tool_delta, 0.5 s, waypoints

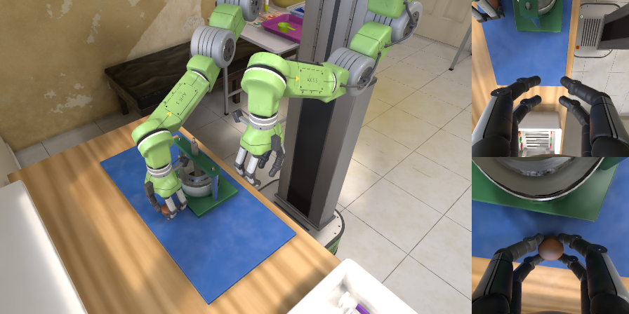R -191 728 582, 0 100 0, 78 0 -63, 20, tips 19 -17 146, 18 19 146, -18 18 146, -18 -17 146. L 54 555 549, 0 100 1, 77 0 64, 30, tips 19 23 147, 18 -23 147, -18 -23 147, -18 23 146. Base. Camera 770, 0 68 74, 100 0 0

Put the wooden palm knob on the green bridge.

R507499458500500453485t499508498i500489496m500489496r500508497 L500500500t500500500i500500500m500500500r500500500 B500500500
